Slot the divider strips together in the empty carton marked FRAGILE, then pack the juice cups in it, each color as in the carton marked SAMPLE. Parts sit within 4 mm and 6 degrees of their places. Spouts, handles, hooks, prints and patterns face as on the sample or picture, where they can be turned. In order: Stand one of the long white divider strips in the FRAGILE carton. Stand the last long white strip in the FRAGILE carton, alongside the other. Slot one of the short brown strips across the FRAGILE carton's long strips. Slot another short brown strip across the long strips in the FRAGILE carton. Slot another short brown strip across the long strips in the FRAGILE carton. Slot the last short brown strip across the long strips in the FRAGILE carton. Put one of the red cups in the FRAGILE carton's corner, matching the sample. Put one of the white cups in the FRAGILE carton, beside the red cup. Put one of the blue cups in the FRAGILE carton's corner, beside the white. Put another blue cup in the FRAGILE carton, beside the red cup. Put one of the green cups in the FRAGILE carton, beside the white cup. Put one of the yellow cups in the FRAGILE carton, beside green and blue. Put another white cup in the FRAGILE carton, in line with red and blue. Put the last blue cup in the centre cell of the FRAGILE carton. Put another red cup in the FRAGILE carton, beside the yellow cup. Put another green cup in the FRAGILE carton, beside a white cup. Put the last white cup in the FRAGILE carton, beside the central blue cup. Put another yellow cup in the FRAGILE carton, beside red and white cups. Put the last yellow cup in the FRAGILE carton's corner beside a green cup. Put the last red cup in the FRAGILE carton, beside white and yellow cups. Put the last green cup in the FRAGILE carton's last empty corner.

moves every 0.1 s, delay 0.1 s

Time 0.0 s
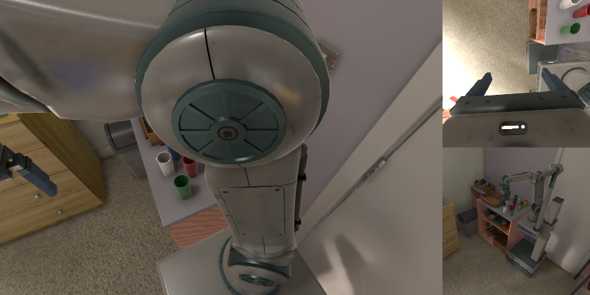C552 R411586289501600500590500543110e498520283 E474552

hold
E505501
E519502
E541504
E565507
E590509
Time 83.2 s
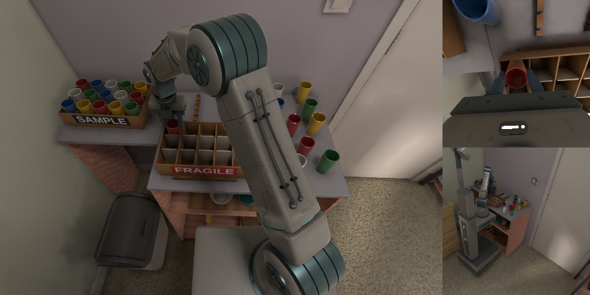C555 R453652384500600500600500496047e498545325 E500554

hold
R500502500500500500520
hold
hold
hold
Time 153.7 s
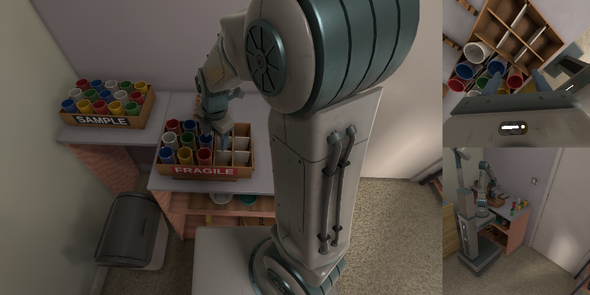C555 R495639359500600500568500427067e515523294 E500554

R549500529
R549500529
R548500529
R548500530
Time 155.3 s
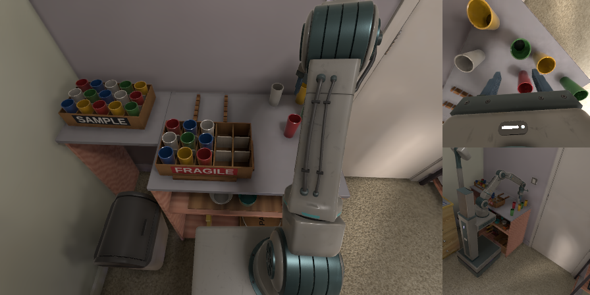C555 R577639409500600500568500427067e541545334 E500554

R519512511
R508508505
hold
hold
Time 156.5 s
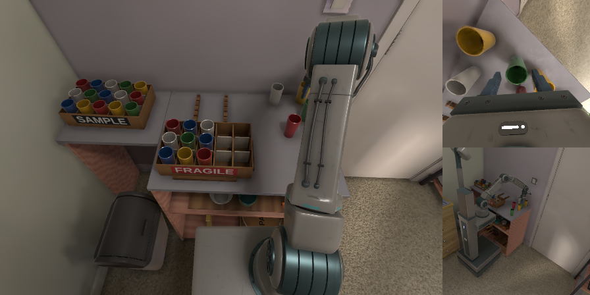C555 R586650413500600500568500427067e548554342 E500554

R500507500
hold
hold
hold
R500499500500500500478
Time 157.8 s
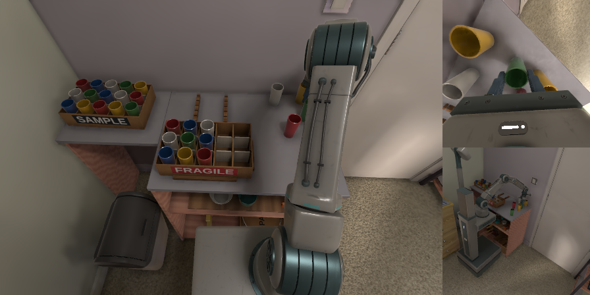C555 R586653413500600500568500427048e548555343 E500554

R500479500
R500465500
R499456499
R496451498
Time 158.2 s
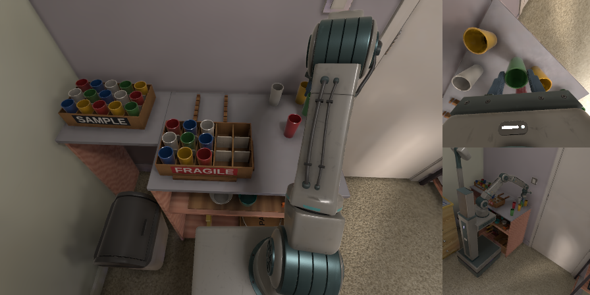C555 R586643413500600500568500427048e547552340 E500554

R490452496e489484487
R475464491
R460479486
R452491483
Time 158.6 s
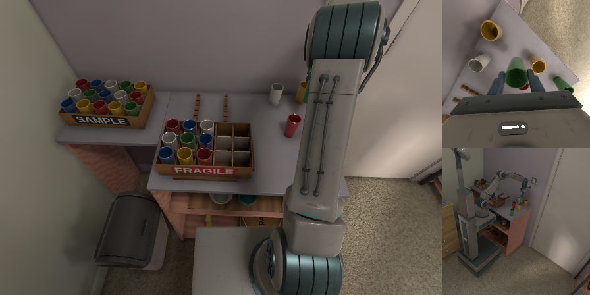C555 R578625410500600500568500427048e543544334 E500554

R450497482
R450500483
R451500482
R451500482
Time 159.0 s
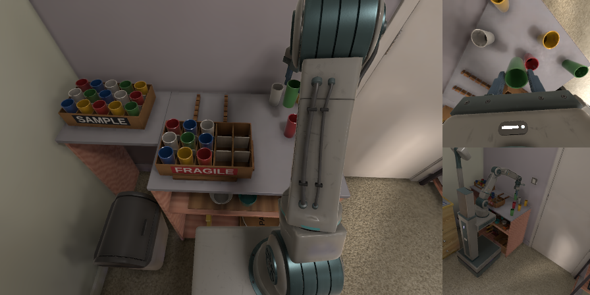C555 R557624403500600500568500427048e533536324 E500554

R450500482
R450500483
R451499483
R451499482
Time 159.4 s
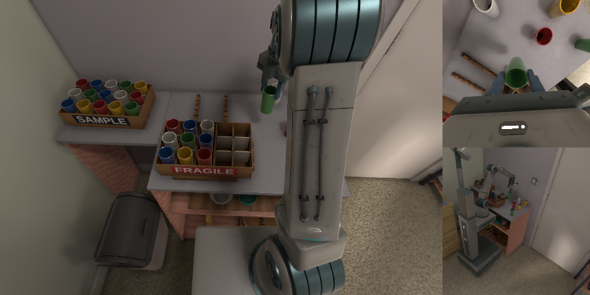C555 R535624395500600500568500427048e525530315 E500554

R451499482
R450500483
R451501483
R455505484
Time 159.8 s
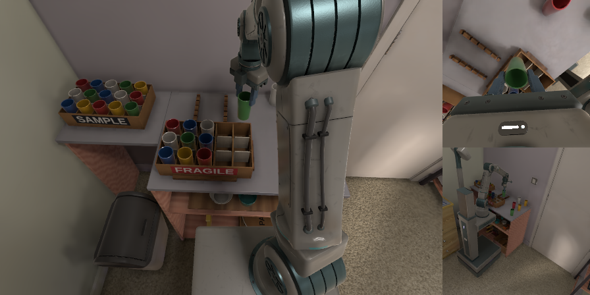C555 R514624388500600500568500427048e519528308 E500554

R461510486
R475516491
R490517496
R498511499
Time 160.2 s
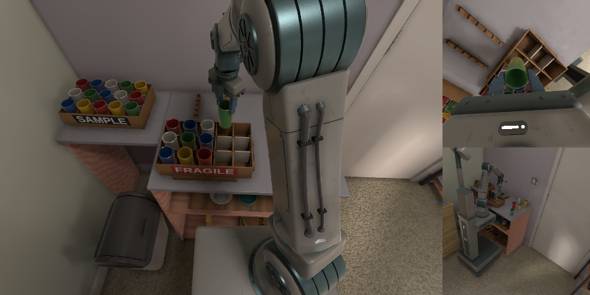C555 R500629383500600500568500427048e515527306 E500554

hold
hold
hold
hold
R501508500
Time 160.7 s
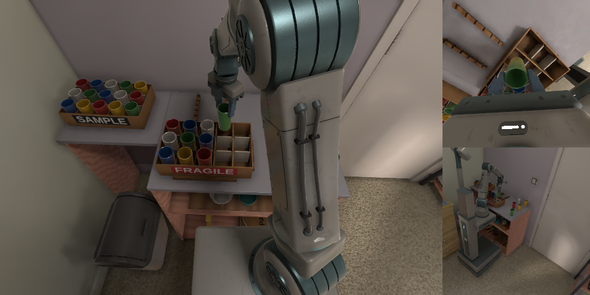C555 R500631383500600500568500427048e514528307 E500554

R501517500
R501528500
R501535499
R500533499
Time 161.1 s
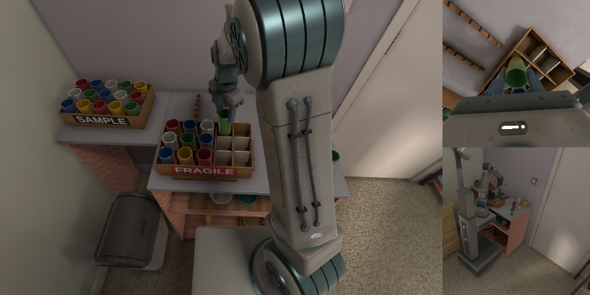C555 R500640382500600500568500427048e513530310 E500554

R500527500
R500519500
R500513500
R500507500
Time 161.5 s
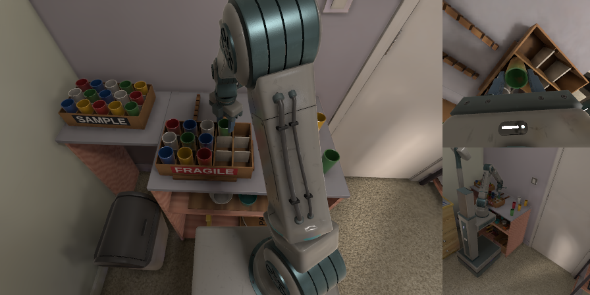C555 R500651382500600500568500427048e510534316 E500554

hold
hold
R500500500500500500519
hold
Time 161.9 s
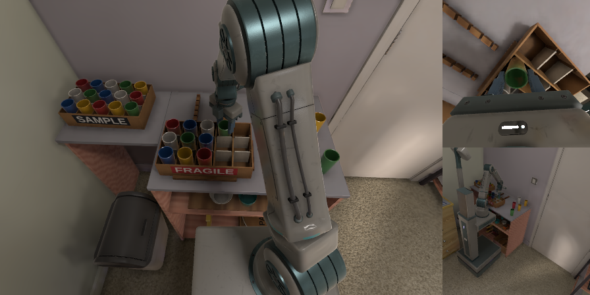C555 R500652382500600500568500427053e510534317 E500554

hold
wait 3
R500490500
R502480501
R509471507
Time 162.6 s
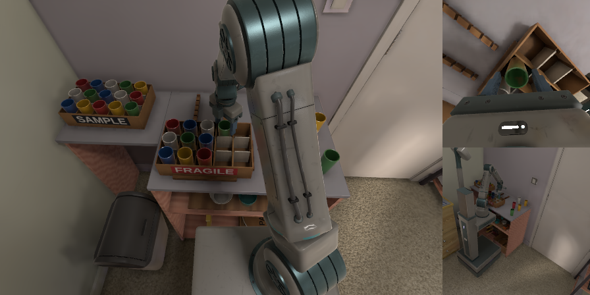C555 R500651382500600500568500427067e510534316 E500554

R517469516
R528478527501500498500
R536490534502500497500
R539498538503500497500
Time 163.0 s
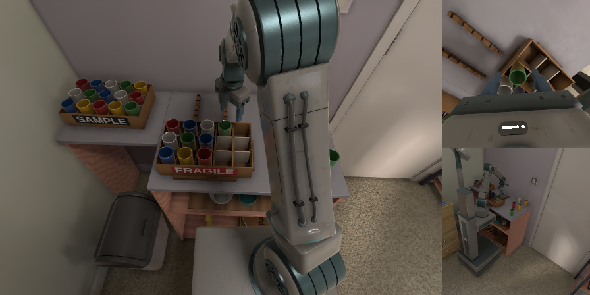C555 R507639389501600501568500427067e514532315 E500554

R539500539504500497500
R539500538504500496500
R539500538503500496500
R540500538503500496500
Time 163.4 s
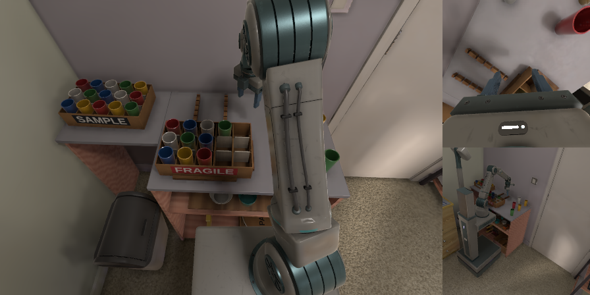C555 R524638405506600506568500427067e517538324 E500554

R540500538504500496500
R539500538504500496500
R539500537504500497500
R538501536504500497500
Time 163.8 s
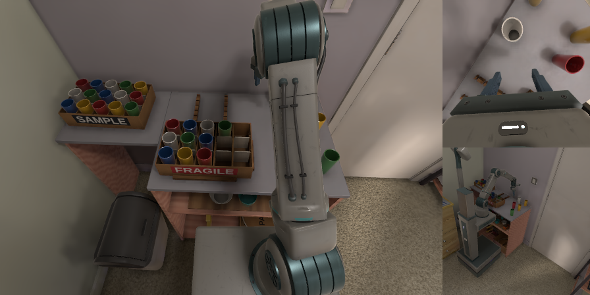C555 R541638422511599510568500427067e522546335 E500554

R534503533503500497500
R524508524
R515511514501500499500
R507507506
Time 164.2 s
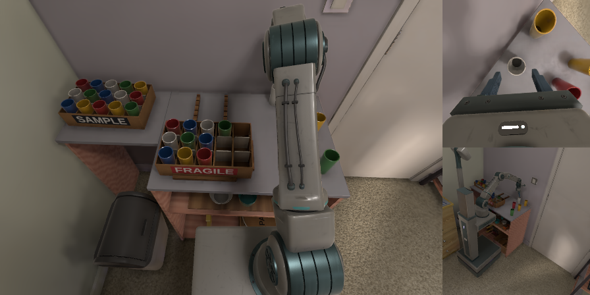C555 R555640435515598513568500427067e529556344 E500554

hold
hold
hold
hold
R500506500
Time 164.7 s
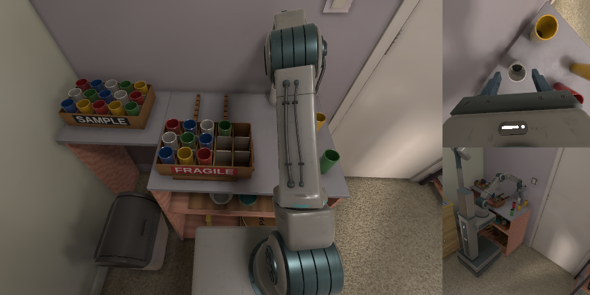C555 R557642437515598514568500427067e530558346 E500554

R500512500
R500517500
R500518500
R500517499
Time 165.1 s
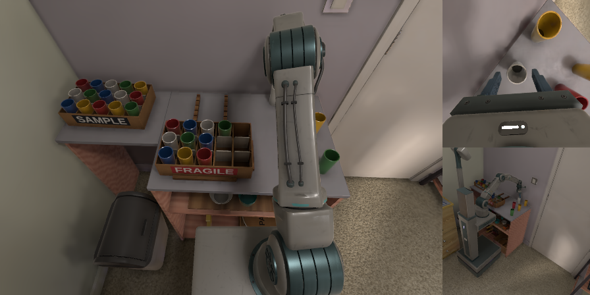C555 R557647437515598514568500427067e530560347 E500554

R500514499
R500507500
hold
hold
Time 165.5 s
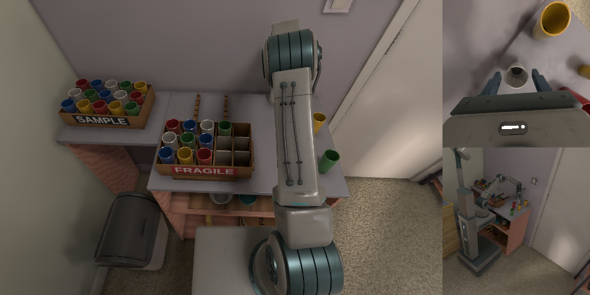C555 R557652437515598514568500427067e530562348 E500554

hold
R500500500500500500478
hold
hold
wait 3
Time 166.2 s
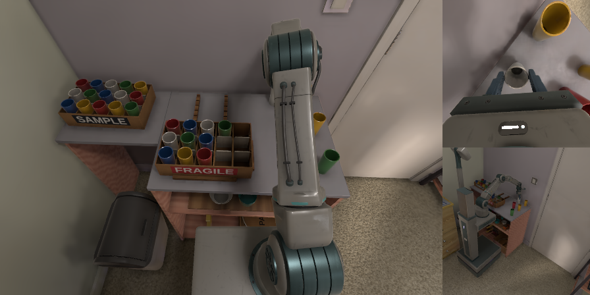C555 R557652437515598514568500427048e530562348 E500554

hold
R500499500500500500495
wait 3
R500490500500500500504
R500479500
R501465500
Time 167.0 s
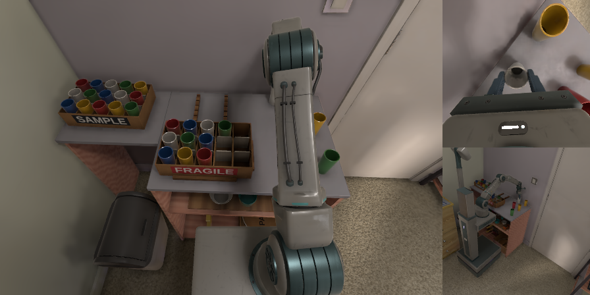C555 R557650437515598514568500427048e530561348 E500554

R500456499
R500449498
R496450495
R486464483
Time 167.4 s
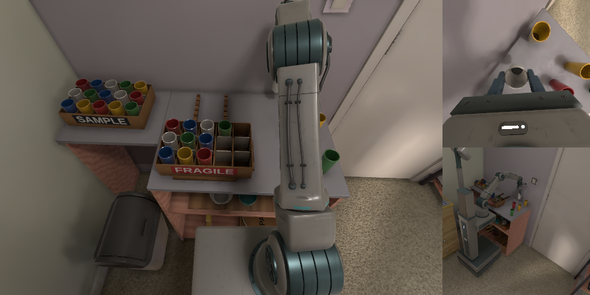C555 R557630436515598514568500427048e530555344 E500554

R475480469
R468491461e478467465
R467497459e478471465
R466500459
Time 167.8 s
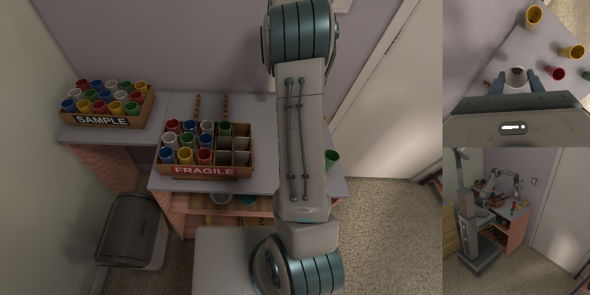C555 R546623423515598515568500427048e524543333 E500554

R467500458
R467500458
R466500459
R466500459
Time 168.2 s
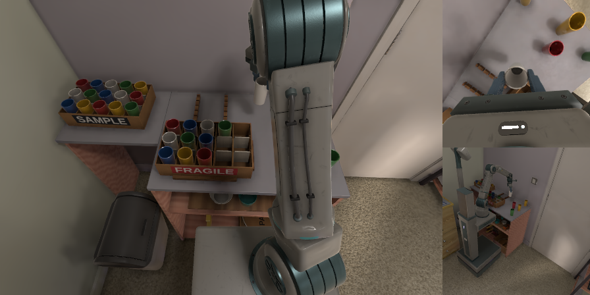C555 R531623405515598514568500427048e518533317 E500554

R466499459
R467499458
R467500459
R467500459
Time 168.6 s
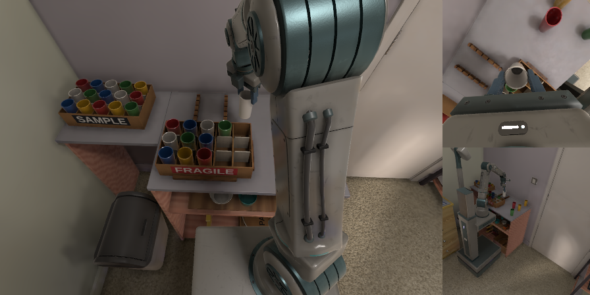C555 R517623387516598514568500427048e516526302 E500554

R467501459
R469506462
R473512468
R483516480
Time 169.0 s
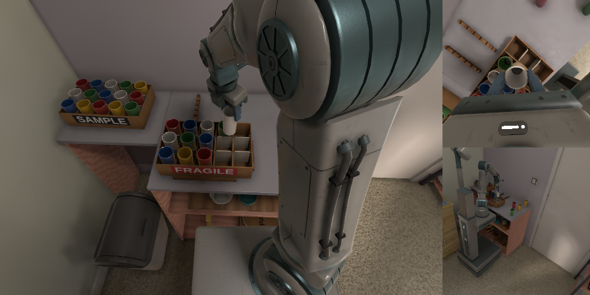C555 R503624371516598514568500427048e517522291 E500554

R494517492
R499512499
hold
hold
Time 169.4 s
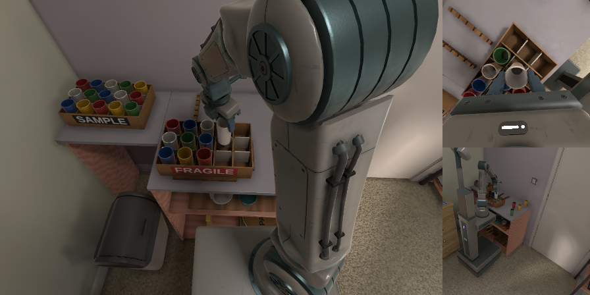C555 R500630367516598514568500426048e516522291 E500554

hold
hold
hold
R501508500
R501517500
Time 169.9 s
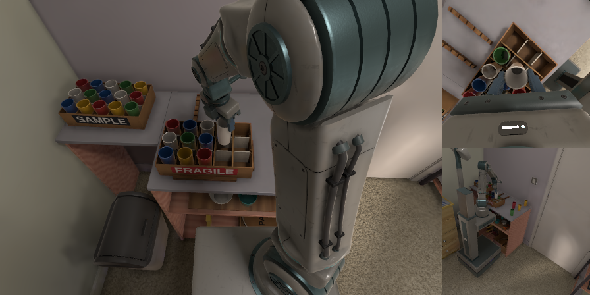C555 R500630367516598514568500426048e516522291 E500554

R500528500
R500535499
R500534499
R500528500
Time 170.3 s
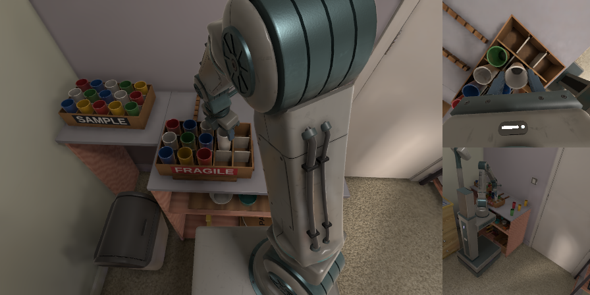C555 R500643367516598514568500426048e511525296 E500554

R500520500
R500513500
R500506500
R501502500
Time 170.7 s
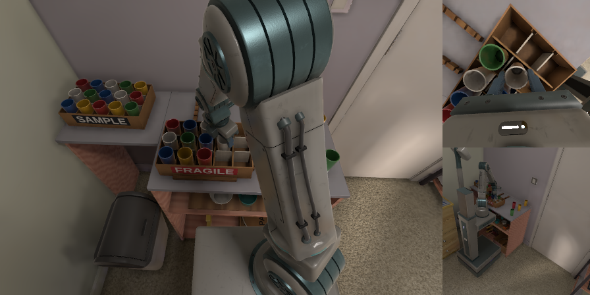C555 R500651367516598514568500426048e506528301 E500554

hold
hold
R500501500500500500519
hold
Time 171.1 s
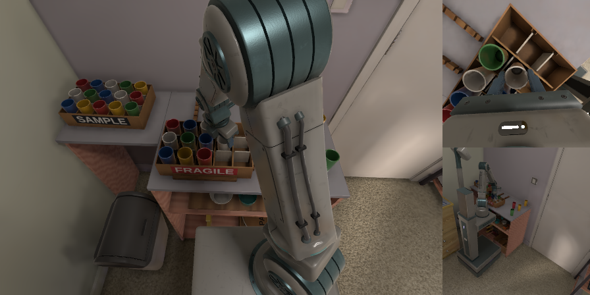C555 R500651367515598514568500427048e506528302 E500554

hold
hold
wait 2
R500489500
R503478500
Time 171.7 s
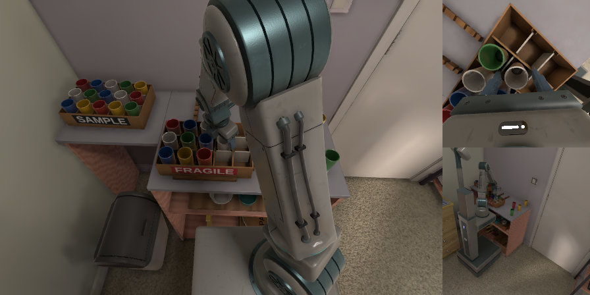C555 R500652367515598514568500427067e506528302 E500554

R514471503
R526471508
R539480513499500501500
R548491515498500502500
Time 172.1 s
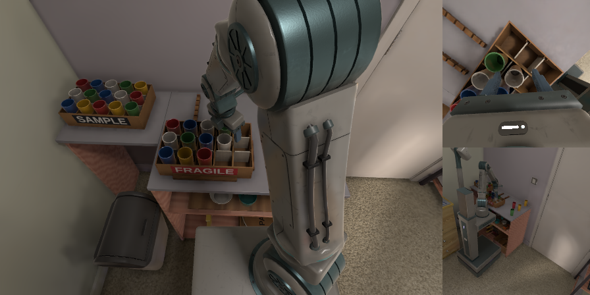C555 R506641369515598514568500426067e513524297 E500554

R553499515497500503500
R553500515497500503500
R553500516497500503500
R553500516497500503500
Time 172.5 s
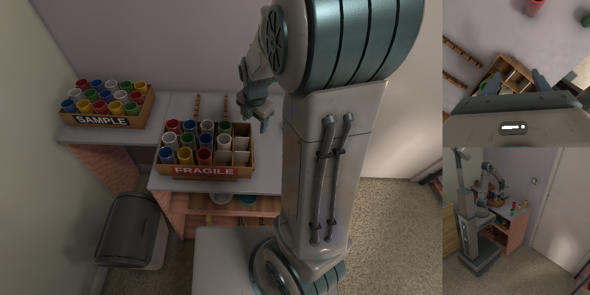C555 R527638375511599510568500427067e521524301 E500554

R553500516497500503500
R552500515498500502500
R552500515498500502500
R553500516497500503500
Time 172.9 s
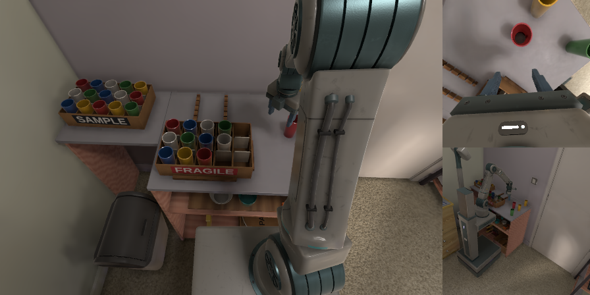C555 R550639382506600506568500427067e529527309 E500554

R553500516497500503500
R552501515497500502500
R550502514498500502500
R546504514498500502500
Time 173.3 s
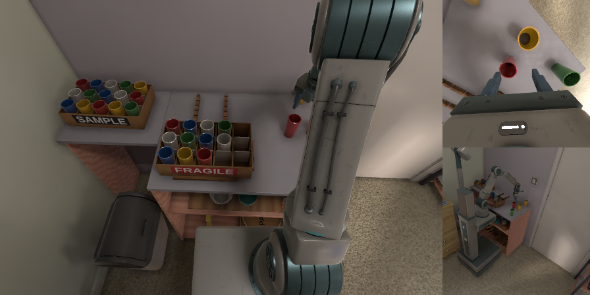C555 R573639388502600502568500427067e538533320 E500554

R534508510
R520511506
R509507503
hold
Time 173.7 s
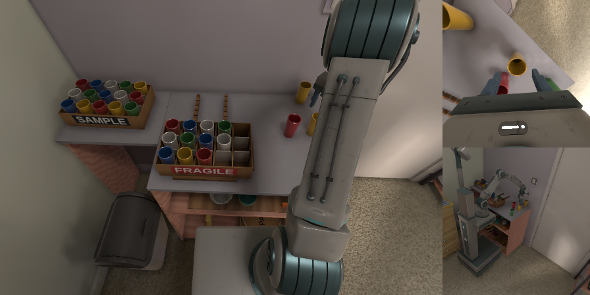C555 R587642393500600499568500427067e546540328 E500554

R500500500
hold
R500501500
R499506500
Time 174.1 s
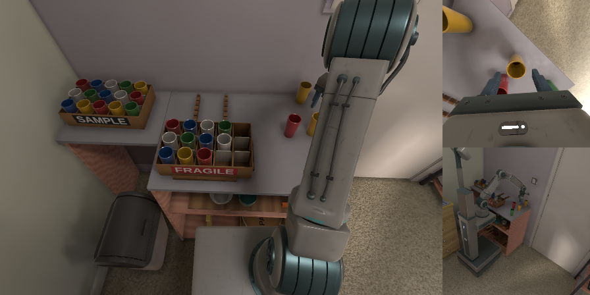C555 R588643393500600500568500427067e547540328 E500554

R499511500
R499516500
R500519500
R499518500
